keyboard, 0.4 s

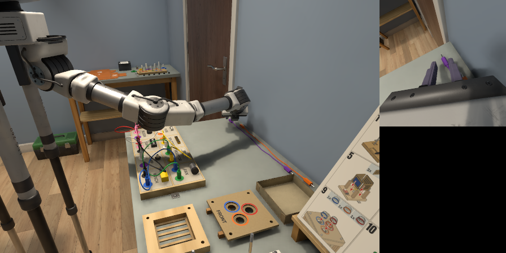R 187 445 1048, 0 64 77, 100 1 -1, 28. Base. Camera 1285, -1 43 90, 100 3 0

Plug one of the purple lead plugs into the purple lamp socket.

> d2 f5 w1 i1 q1
